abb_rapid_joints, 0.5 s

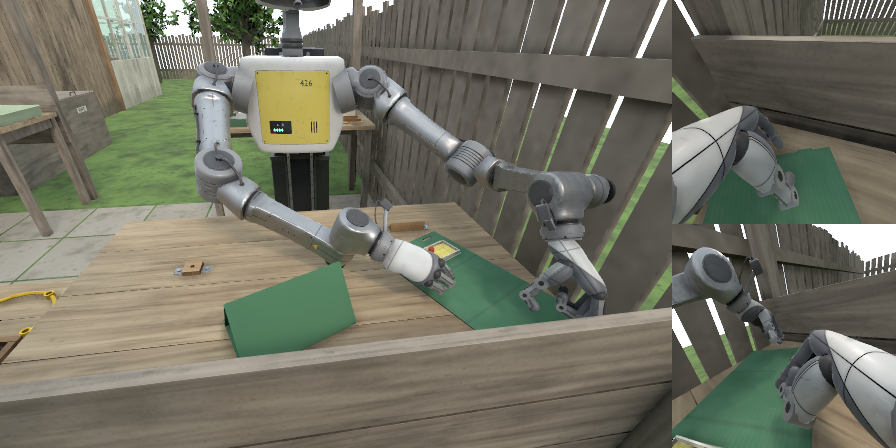R joints 70 5 -88 58 -9 -4 139, 638 339 43, -19 75 -63, 89 41 22, 0, tips 22 48 87, 19 52 135, 7 47 80, -11 44 71. L joints 38 48 -3 61 -133 69 -137, 767 474 44, 16 -44 -88, -74 -64 18, 25, tips 15 -22 122, 17 -79 123, 7 -47 80, -11 -44 71. Torso joints 679. Base. Camera 1135 63 471, -86 6 -50, 7 100 1
T_ROB_R: MoveAbsJ [69.6,4.7,-88.1,58.1,-9.3,-3.9,139.2], vmax, fine, tool0;
T_ROB_R: g_MoveTo 0.0;
T_ROB_R: Set_thumb [22.5,47.5,86.8];
T_ROB_R: Set_index [18.5,52.0,134.6];
T_ROB_R: Set_middle [6.6,46.7,80.3];
T_ROB_R: Set_ring [-11.1,43.9,71.3];
T_ROB_L: MoveAbsJ [37.9,48.2,-3.1,61.1,-133.2,68.7,-136.9], vmax, fine, tool0;
T_ROB_L: g_MoveTo 24.6;
T_ROB_L: Set_thumb [15.0,-22.1,122.1];
T_ROB_L: Set_index [16.8,-78.9,123.5];
T_ROB_L: Set_middle [6.6,-47.0,80.3];
T_ROB_L: Set_ring [-10.5,-43.6,71.4];
Set_torso [679.5];
Set_base [0.0,0.0,0.0];

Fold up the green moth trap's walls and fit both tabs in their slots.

T_ROB_R: MoveAbsJ [69.6,4.7,-88.0,58.1,-9.3,-3.9,139.2], vmax, fine, tool0;
T_ROB_R: Set_thumb [22.6,47.6,87.0];
T_ROB_R: Set_index [18.4,51.8,134.5];
T_ROB_R: Set_middle [6.6,46.7,80.2];
T_ROB_L: MoveAbsJ [39.1,47.7,-3.5,59.1,-133.9,67.4,-137.3], vmax, fine, tool0;
T_ROB_L: g_MoveTo 24.1;
T_ROB_L: Set_thumb [14.9,-22.2,122.1];
T_ROB_L: Set_middle [6.6,-47.4,80.4];
T_ROB_L: Set_ring [-11.0,-43.5,71.5];
Set_base [0.0,-0.1,0.0];
